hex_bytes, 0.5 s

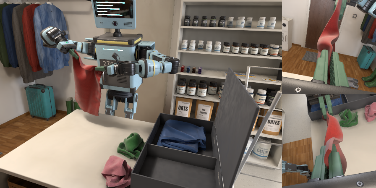R -394 199 1174, 74 62 -26, -32 -1 -95, 3. L -257 256 1120, -95 8 30, 30 -1 95, 6. Base. Camera 1467, 1 35 94, 100 -4 0

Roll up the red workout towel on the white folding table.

8F581E7D6813496803FFF7227FF8437E4A677FFF5C800800800
